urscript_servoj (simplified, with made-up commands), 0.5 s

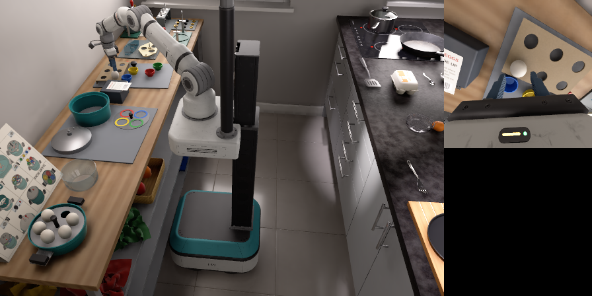R joints 38 61 58 0 62 -72, 619 -437 101, -1 0 -100, 56 -83 0, 51. Torso joints 598. Base. Camera -191 1341 1106, 9 -75 -66, -99 -11 -1
servoj([0.6625, 1.0654, 1.0061, -0.0067, 1.0765, -1.2537])
rq_move(138)
set_torso([0.598])
set_base([0.000, 0.000, 0.0000])

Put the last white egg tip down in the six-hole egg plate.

servoj([0.6601, 1.1084, 1.0030, -0.0078, 1.0352, -1.2523])
